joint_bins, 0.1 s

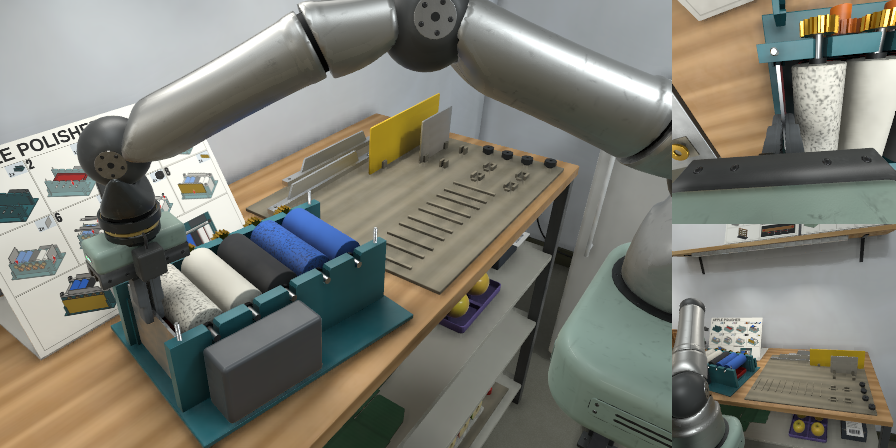R joints -28 60 22 59 -21 65 60, 575 421 935, 0 0 -100, -20 -98 0, 4. Torso joints 575. Base. Camera 38 723 1408, 52 -68 -52, -79 -61 0

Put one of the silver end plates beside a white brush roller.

128 128 128 127 128 128 128 43 128 128 128 128
